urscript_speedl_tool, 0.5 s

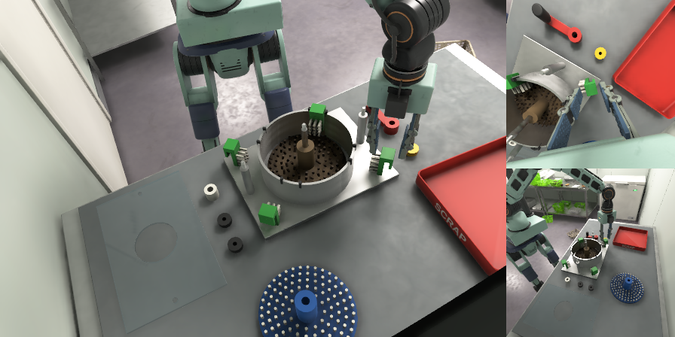R 174 623 494, 0 100 0, 94 0 -35, 42. Base. Camera 1578, -12 80 59, 99 14 0

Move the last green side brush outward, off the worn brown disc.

speedl(in_tool([0.051, -0.122, -0.114, 0.00, 0.01, -1.22]), a=5)
rq_move(177)
set_base([0.000, 0.000, 0.000])
